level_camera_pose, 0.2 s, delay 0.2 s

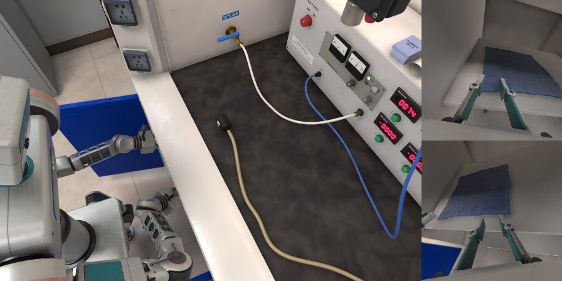R -151 1276 532, 55 62 56, 63 14 -77, 38. L -238 1287 809, 87 39 31, 34 -1 -94, 38. Camera 1821, -4 85 53, 100 4 0
R462819383555562556563514423038 L441822452587539531534499406038

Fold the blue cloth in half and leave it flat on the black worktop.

R473821381567561543554500416038 L436822457585539535538500408038
